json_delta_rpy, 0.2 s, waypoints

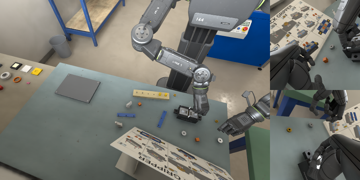R 493 37 48, 0 -2 -100, 87 50 -1, 0, tips 15 30 91, 16 45 92, 6 38 53, -8 35 47, -19 35 43. L 564 132 80, 13 -18 -97, -68 70 -22, 13, tips 14 -21 91, 14 -58 91, 5 -37 63, -8 -34 55, -18 -33 50. Base. Camera 855 -162 677, -52 -17 -84, -30 95 -1

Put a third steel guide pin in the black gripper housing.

{"right": {"position": {"x": 0.0, "y": 0.1, "z": 0.1}, "grip": 0.08, "thumb": {"thumb_x": 0.0, "thumb_y": -4.0, "thumb_z": 0.0}, "index": {"index_x": -1.0, "index_y": 7.5, "index_z": 0.0}, "middle": {"middle_x": 0.0, "middle_y": 0.0, "middle_z": 5.0}, "ring": {"ring_x": 0.0, "ring_y": -1.0, "ring_z": 3.0}, "little": {"little_x": 1.0, "little_y": -2.0, "little_z": 3.0}}, "left": {"position": {"x": -0.1, "y": -0.1, "z": 0.1}, "thumb": {"thumb_x": -0.4, "thumb_y": 0.4, "thumb_z": -0.8}, "index": {"index_x": -0.1, "index_y": 0.8, "index_z": 0.1}, "middle": {"middle_x": 0.0, "middle_y": 0.0, "middle_z": 0.3}, "ring": {"ring_x": -0.1, "ring_y": -0.5, "ring_z": -0.5}, "little": {"little_x": 0.5, "little_y": 0.4, "little_z": 0.1}}, "base": {"forward": 0.1, "left": 0.0, "turn_left": 0.0}}
